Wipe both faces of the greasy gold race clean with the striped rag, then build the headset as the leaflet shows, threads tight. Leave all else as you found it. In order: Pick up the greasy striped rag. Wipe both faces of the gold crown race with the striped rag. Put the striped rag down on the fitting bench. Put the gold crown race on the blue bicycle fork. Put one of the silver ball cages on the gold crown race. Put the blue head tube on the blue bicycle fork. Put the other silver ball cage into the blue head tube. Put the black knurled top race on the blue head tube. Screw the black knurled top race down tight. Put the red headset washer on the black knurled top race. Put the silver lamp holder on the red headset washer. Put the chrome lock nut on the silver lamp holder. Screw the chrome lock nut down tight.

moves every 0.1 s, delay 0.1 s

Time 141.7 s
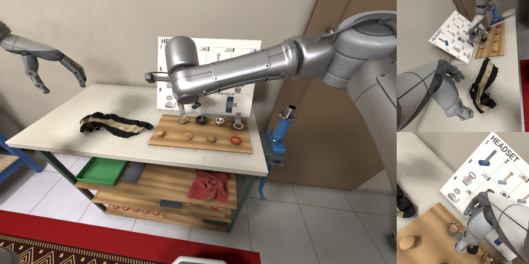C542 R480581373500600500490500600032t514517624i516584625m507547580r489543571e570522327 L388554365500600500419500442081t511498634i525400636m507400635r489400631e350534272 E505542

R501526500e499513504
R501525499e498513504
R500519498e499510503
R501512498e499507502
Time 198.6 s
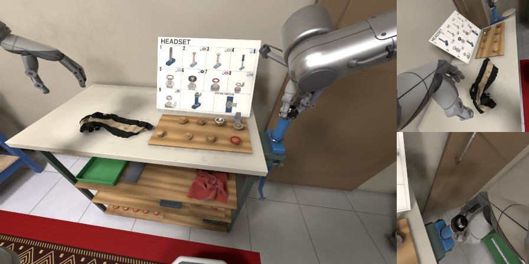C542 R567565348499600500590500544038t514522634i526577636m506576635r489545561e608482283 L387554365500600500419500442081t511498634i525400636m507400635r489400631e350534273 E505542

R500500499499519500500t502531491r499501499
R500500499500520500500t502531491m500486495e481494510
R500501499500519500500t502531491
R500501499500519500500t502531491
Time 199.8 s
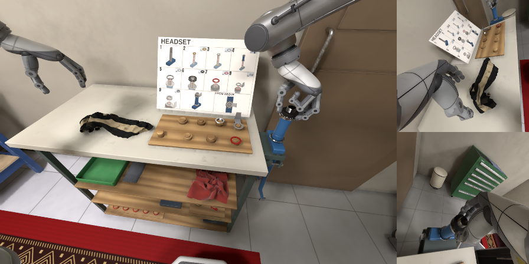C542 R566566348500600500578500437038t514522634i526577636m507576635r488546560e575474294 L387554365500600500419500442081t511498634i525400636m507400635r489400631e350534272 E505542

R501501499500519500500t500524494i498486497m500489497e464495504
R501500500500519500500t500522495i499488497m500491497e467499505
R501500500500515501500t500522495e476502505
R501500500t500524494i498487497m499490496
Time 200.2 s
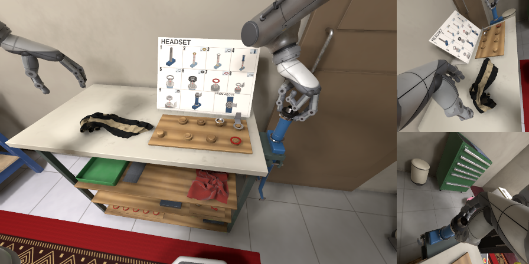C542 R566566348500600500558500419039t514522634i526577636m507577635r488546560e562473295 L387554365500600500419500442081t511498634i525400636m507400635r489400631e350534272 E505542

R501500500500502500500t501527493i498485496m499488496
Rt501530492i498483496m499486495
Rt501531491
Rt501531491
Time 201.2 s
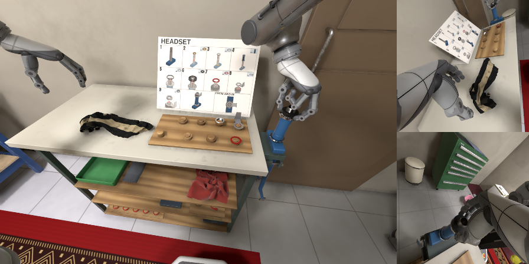C542 R566565348500600499563499423042t514521634i527579636m507579636r488546560e564472294 L388554365500600500419500442081t511498634i525400636m507400635r489400631e350534272 E505542

R501500498501447500500t500498500i500502500m500502500e535494481
R500500498500446500500t499497500i500505500m500506500r500499503e550501481
R502501499500447501500i499504500m500504500r501498506e565513484
R503502499501447501500t500499500r501498508e567519483
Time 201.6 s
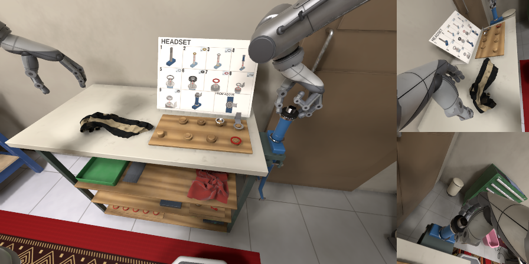C542 R567565348500600499599500484047t513519634i527582636m507581636r488546560e581470287 L387555365500600500419500442081t511498634i525400636m507400635r489400631e350534273 E505542

R502502499501447501500i499500500r501498507
R500501499501446501500r500499505e565529477
R500501499501447501500t500501500
R503501499501447501500r500500502
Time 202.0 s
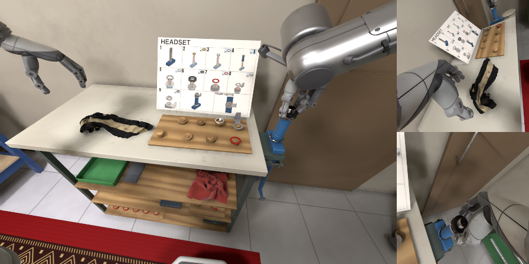C542 R567565349500600499583500556050t513517634i526584636m507584636r490543569e606479279 L387555365500600500419500442081t511498634i525400636m507400635r489400631e350534272 E505542

R502501499500447501500r500500501
R501501499500447501500e543532467
R501502500501447501500
R502501500501447501500
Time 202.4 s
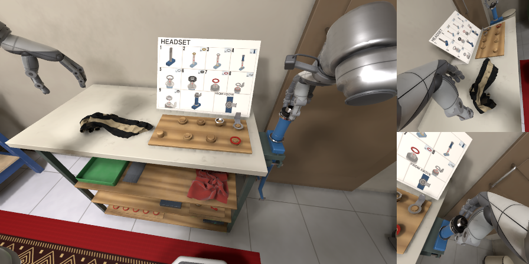C542 R566565349501600499523501597050t513518634i526583636m507584636r489543571e627492267 L387554365500600500419500442081t511498634i525400636m507400635r489400631e350534273 E505542

R502501500501450502500e516515482
R501500500501465502500
R501500500501484501500
hold
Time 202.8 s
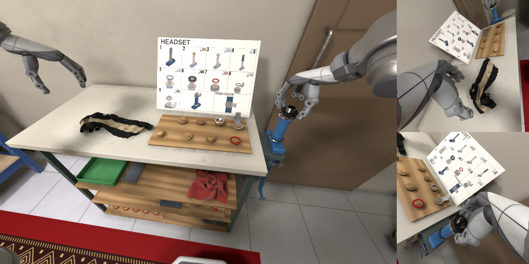C542 R567565349500600500459500591049t513518634i526583636m507584636r489543571e634499259 L387554365500600500419500442081t511498634i525400636m507400635r489400631e350534273 E505542

R501501499
Rt500501500i500498500m500498500
R500501499500501501500t501504500i500495500m500495500
R500502498500502500500t501505500i500494500m500494500
R500502498500506500500t500501500i500494500m500494500
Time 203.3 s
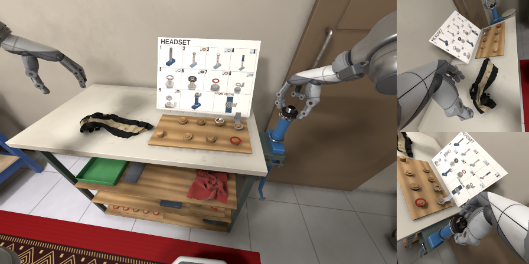C542 R567565349500600500457500590047t513519634i526582636m507582636r489543571e635499259 L387554365500600500419500442081t511498634i525400636m507400635r489400631e350534273 E505542

R500502498500511500500t500499500i500499500m500494500
R500502498499525500500t500504499i499497499m500498499e498501508
R501502498499542500500t501517497i499491498m500493497r500500498
R501501498500553500500t502528494i498485497m500487495r500500497
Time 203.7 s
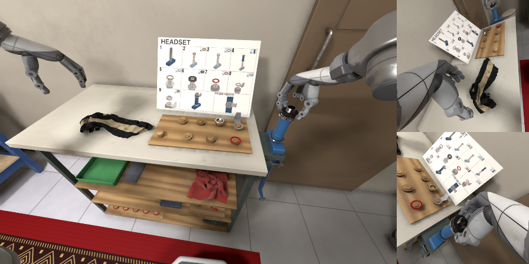C542 R567565349500600499481501598042t514520634i526579636m507578636r489543571e634499262 L387554365500600500419500442081t511498634i525400636m507400635r489400631e350534273 E505542

R500500498501557499500t503531492i498483496m499484495r500500497e467472534
R500500498500558499500t503531491i498482495m499484494r500500497
R500501499500558499500t503531491r500500497e448465540
R500501499500559499500t502531491r500500497
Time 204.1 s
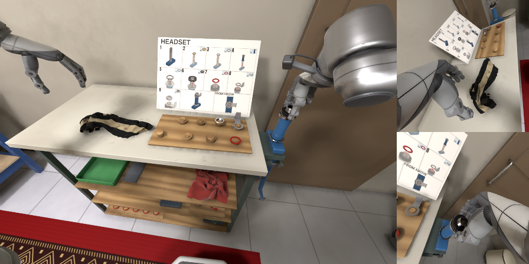C542 R567566348499600500557501582038t514523634i526577635m506576635r489543567e619488276 L387554365500600500419500442081t511498634i525400636m507400635r489400631e350534273 E505542

R500500498500559499500t503531491i498483496m500485495r500500497e442474536
R499500498499559499500t503532490r500501497
R499500498499559499500t503532490r500501497e446486530
R499500499499558499500t502531491e449490527
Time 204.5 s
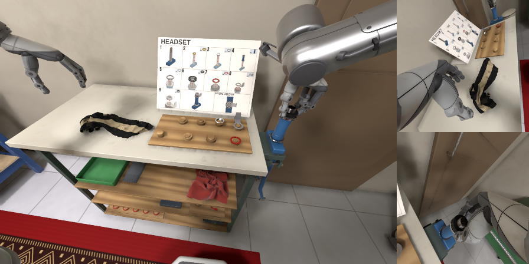C542 R567566348499600500599501514038t514523634i526577635m507576635r489544563e598479288 L387554365500600500419500442081t511498634i525400636m507400635r489400631e350534273 E505542

R500501499499558499500t502531491r500501498e453493523
R500502498498558499500t502531491e432484516
R500501498498558500500t502532491r500501499e409481511
R499499500500546500500t503532490r499502499e421489509
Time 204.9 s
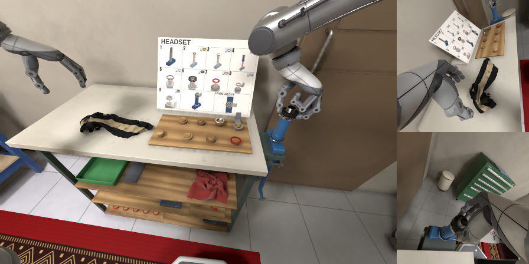C542 R566566348499600499584500446038t514522634i526576635m507575635r489545561e581476293 L387554365499600500419500442081t511498634i525400636m507400635r489400631e350534272 E505542

R499499501501524500500t503532490m499487495
Rt502531491m499485495
Rt502531491
Rt502531491
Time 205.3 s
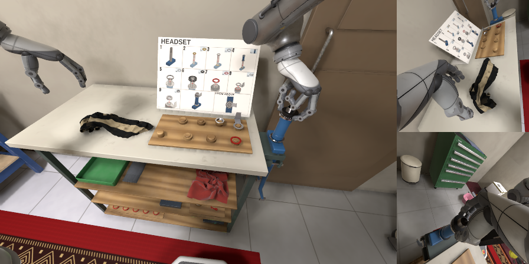C542 R566566348499600500555500417038t514522634i526577636m506576635r488547560e562473295 L388554365500600500419500442081t511498634i525400636m507400635r489400631e350534272 E505542

Rt502528492i498484496m500487495
Rt502527492i498485496
R500499499500499500500t501512498i499493499m500494499
R500499499500498500500t500500501i499500500m499500500
R501499499500483500500t500499500i500501500e512498496
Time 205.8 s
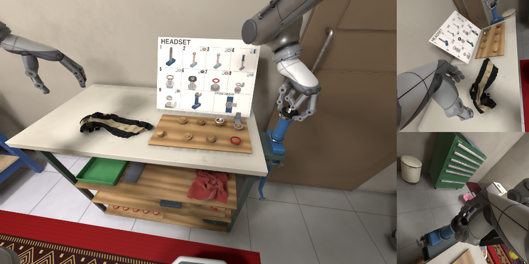C542 R566565348500600500555500417039t514522634i526578636m506577636r488547560e562473295 L387554365500600500419500442081t511498634i525400636m507400635r489400631e350534272 E505542

R501499499500462500500m500500499e530495489
R501499498501447500500t500500499i500500499m501501499
R502500499501442500500t500499500i500501500m501502500e541494478
R501501499500441500500t499496500i500505500m500506500r500499502e555503479
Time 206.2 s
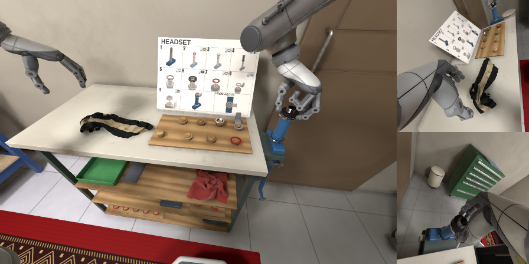C542 R566565348500600500591500458044t514520634i526580635m506579636r488547560e575470288 L387554365500600500419500442081t511498634i525400636m507400635r489400631e350534272 E505542

R502502499500442501500i500505500m500506500r500498505e571516482
R502502499501442501500t500498500i499502500m500504500r500499506e573521479
R502502499501442501500m501500500r501499506
R501501499500441501500t500501500r501499505e571534473
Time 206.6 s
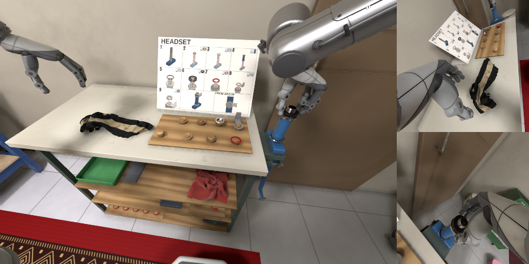C542 R566565349501600499592500539052t513517634i526584636m506585636r488545565e602476280 L387554365500600500419500442081t511498634i525400636m507400635r489400631e350534273 E505542

R501501499500442501500r501498504
R503502499501442502500r500499503
R503502499500442502500e550536463
R502502499500442501500r500500501
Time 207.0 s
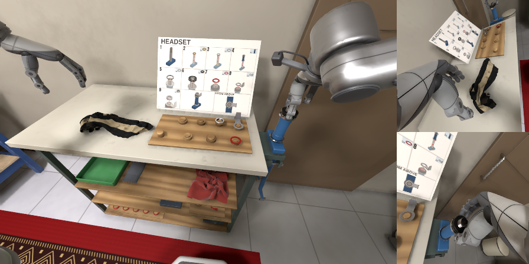C542 R566565349501600499534500594050t513518634i525584636m507583636r489544570e627492267 L387554365500600500419500442081t511498634i525400636m507400635r489400631e350534273 E505542

R502502500500444501500
R502501500500447502500e517516482
R502501501500450502500e511514494
R501501501500452502500e510520507
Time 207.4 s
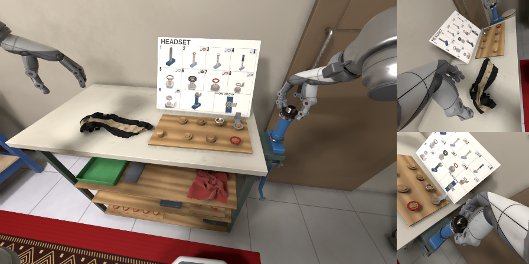C542 R566565349501600499458501591050t513518634i525584636m507583636r490544571e635500260 L387554365500600500419500442081t511498634i525400636m507400635r489400631e350534273 E505542

R501502500500452501500e509527519
R501501500499450501500e503525528
R500501499499447501500
R498501499498443502500
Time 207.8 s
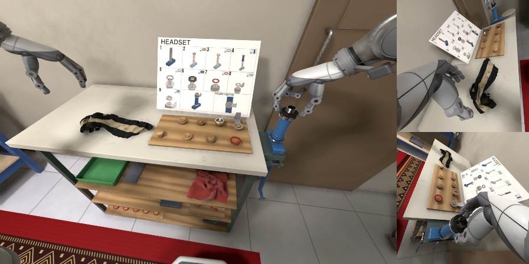C542 R567565349502600501410501543050t513518634i525583636m507583636r490544571e637509269 L387554365500600500419500442081t511498634i525400636m507400635r489400631e350534273 E505542

R497501498498442501500e481511551
R498501498498441501500
R498501498498441500500e471509552
R499502498498441500500
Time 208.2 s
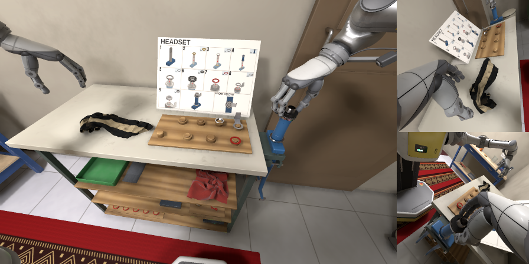C542 R566565349501600501404501473050t513518634i525583636m507583636r490544571e631513283 L387554365500600500419500442081t511498634i525400636m507400635r489400631e350534272 E505542

R498501498498441500500e464504545
R499501498498441499500e464502539
R499501498499441499500e466500533
R499501498499443499500e466484522
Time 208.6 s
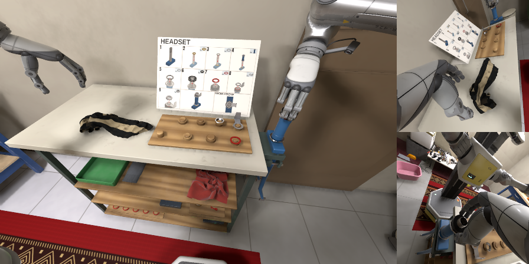C542 R566565349499600501455500411050t513518634i525583636m507583636r490544571e619515300 L387554365500600500419500442081t511498634i525400636m507400635r489400631e350534272 E505542

R500501498499460499500e472477511
R500500498499482498500
hold
hold
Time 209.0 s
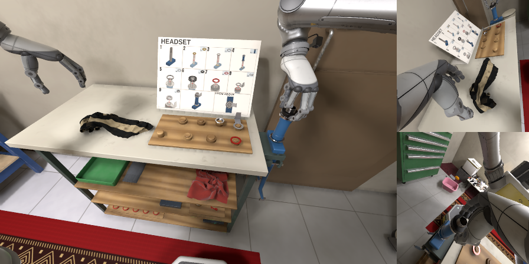C542 R566565349499600500510500400050t513518634i525583636m507583636r490544571e610509305 L387554365500600500419500442081t511498634i525400636m507400635r489400631e350534272 E505542

R502502498500501500500t500501500i500498500m500498500
R502502497500502500500t501505500i500495500m500495500
R502502498500506500500i500494500m500494500
R501502499500513500500t501505500i500494500m500494500
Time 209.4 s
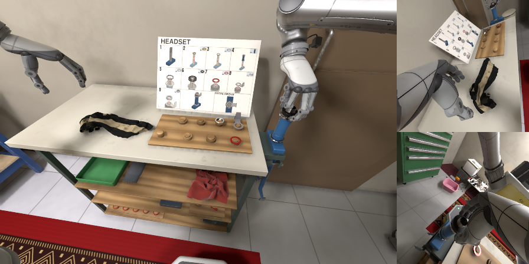C542 R566565348500600500509500400047t513519634i525582636m507581636r490544571e610509305 L387554365500600500419500442081t511498634i525400636m507400635r489400631e350534272 E505542

R501501499500530500500t500499500i500499500m500498500e508497492
R501501500500547500500t501511498i499494498m499494498r500500499
R501501500500557500500t502523495i499488497m499490496r500500497e523495475
R502501500500559501500t503532491i498484496m499485495e527494468
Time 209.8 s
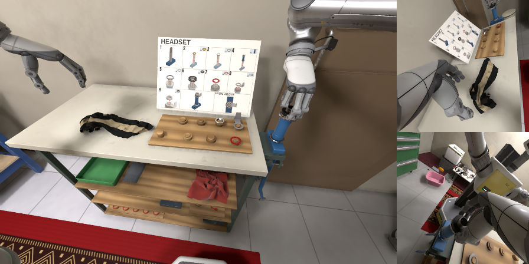C542 R566566348501600500461500408040t514521634i526578635m507577635r490544570e616508299 L387554365500600500419500442081t511498634i525400636m507400635r489400631e350534272 E505542

R502500499501560501500t503531491i498484496m500486495r500500497
R502500499501560501500t503531491i498483496m500485495r500500497e529491456
R502500499501559501500t502530491r500500497
R502500499501559501500t502530491r500500497e522488452
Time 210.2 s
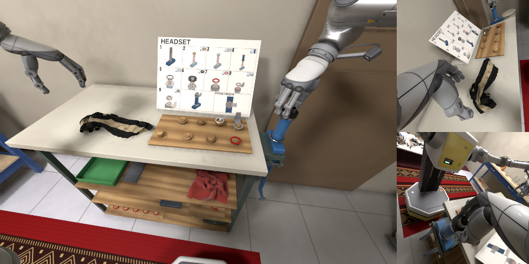C542 R566565349501600499405501468038t514523634i526578635m507577635r490544566e627504282 L387554365500600500419500442081t511498634i525400636m507400635r489400631e350534272 E505542

R502500499501559501500t502530491r500501497
R503501499501558500500t502530491r500501497e511483455
R502501498501553500500t502530491r500501497
R502501498501548500500t502530491i497482496
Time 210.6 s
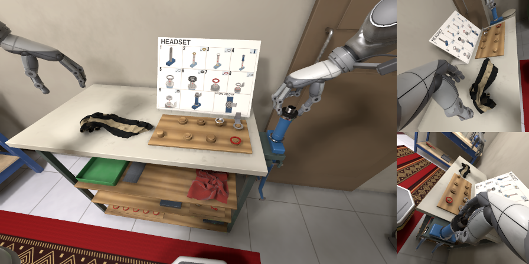C542 R567566349501600499408501538038t514523634i526578635m507577635r490544563e632500268 L387554365500600500419500442081t511498634i525400636m507400635r489400631e350534273 E505542

R502501498501544500500t502530491r499501498e493480479
R501501498501542500500t502530491e496488487
R500501498501541500500t502530491r500502499e502503498
R501501498501546499500t502530491e505512510
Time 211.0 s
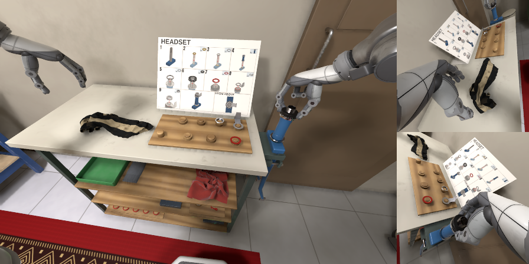C542 R567566349500600499449501586038t514523634i526578636m507577635r489546560e632493259 L387554365500600500419500442081t511498634i525400636m507400635r489400631e350534273 E505542

R501501498501552499500t502530491r500501500e496505522
R501501498501557499500t502530491
R500501498500558499500t502530491
R500500498500559499500t502530491e452465539
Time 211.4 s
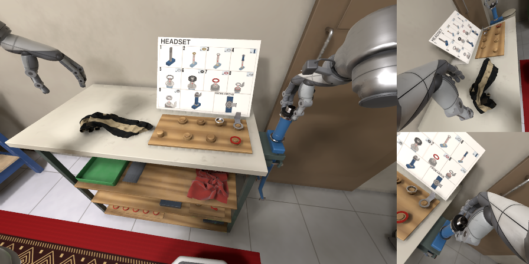C542 R567566349499600499517501599038t514523634i526578636m507577635r489547560e630495266 L387554365500600500419500442081t511498634i525400636m507400635r489400631e350534273 E505542

R500500499500559499500t502530491
R500500499500559499500t502531491e442470537
R500500498500559499500t502531491
R500500498499559500500t502531491e446484532
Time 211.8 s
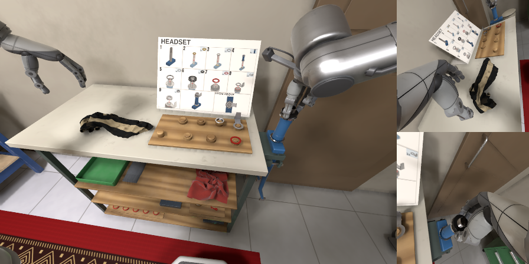C542 R567566348499600500589500545038t514522634i526577636m507576635r489547560e604480284 L387554365500600500419500442081t511498634i525400636m507400635r489400631e350534273 E505542

R500501499499559500500t502531491m499487496e448488528
R500501499499558500500t502531491
R500501499499557499500t502532491e451493520
R500501499499547500500t502532490m500487495e446488512
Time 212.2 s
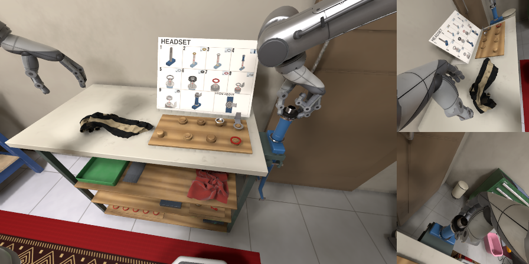C542 R567566348500600500594500465038t514522634i526577636m506576635r489547560e586477293 L387554365500600500419500442081t511498634i525400636m507400635r489400631e350534272 E505542

R500500499500526500500t502532491i498484496
Rt501529492i498485496m500488496e484496502
Rt501530492i498484496
Rt502532490m499486495
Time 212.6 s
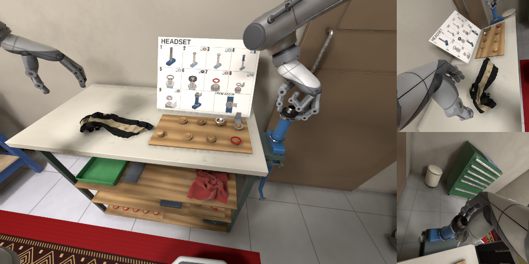C542 R567566348500600500577500437038t514522634i526577636m507576635r489547560e577474294 L388554365500600500419500442081t511498634i525400636m507400635r489400631e350534272 E505542

Rt502532490
Rt502532490
Rt502532491
R501500499t501532491
R501499499t501531491
Rt501532490
Rt501532490
Rt501532490
Rt501526493i498487496m500489496
Rt500510498i499495499m500496499
R501499499500498500500t500499500i500501500m500501500
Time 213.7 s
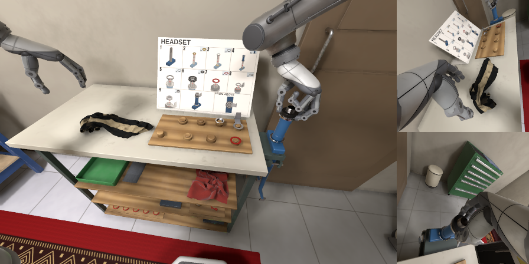C542 R566566348500600500578500437039t514522634i526577635m507576635r489547560e576474293 L387554365500600500419500442081t511498634i525400636m507400635r489400631e350534272 E505542

R502498499500481500500
R502499499501460500500m500501500
R502500498501448500500t500499500i500501500
R501501498500445501500t500499500i500502500m500502500e542502478
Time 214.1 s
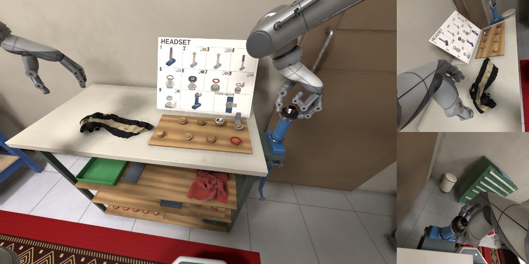C542 R567565348500600500598500478043t513519634i526579636m506578636r489547560e582472288 L387555365500600500419500442081t511498634i525400636m507400635r489400631e350534272 E505542

R502501499500444501500t499496500i500506500m500506500r500499503e555511478
R502502500500444501500t500497500m500505500r500499505e566523479
R501502499501444501500t500499500i499503500r500499506
R501501499501445501500t500501500i499500500r500499506
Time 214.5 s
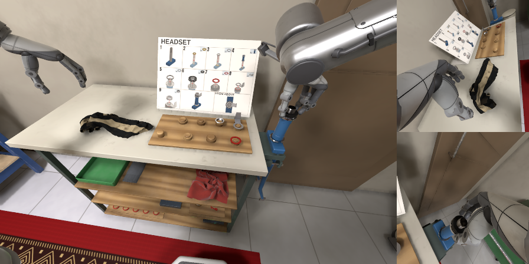C542 R567565348500600499584500553051t513516634i526584636m506583636r489546565e606479279 L387554365500600500419500442081t511498634i525400636m507400635r489400631e350534273 E505542

R501501499501444501500r500499505
R501501499501444501500t500501500r500498504e553534465
R502502499500444501500
R502501499500445501500r500499502
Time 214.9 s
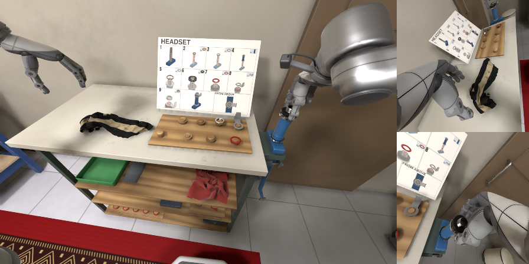C542 R567565348501600499522501598050t513517634i525584636m506583636r489544570e627491266 L387554365500600500419500442081t511498634i525400636m507400635r489400631e350534273 E505542

R502501500501447502500e526524475
R501500500501450502500
R501500500501451501500e512518496
R501501501500452501500e512525508
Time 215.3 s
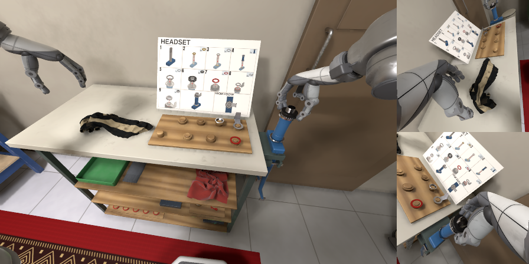C542 R567565349501600500459501591050t513517634i525584636m506583636r489543571e634497260 L387554365500600500419500442081t511498634i525400636m507400635r489400631e350534273 E505542

R501502501499451501500e510528519
R500501500499449501500
R499500499499447502500
R498500498499446502500
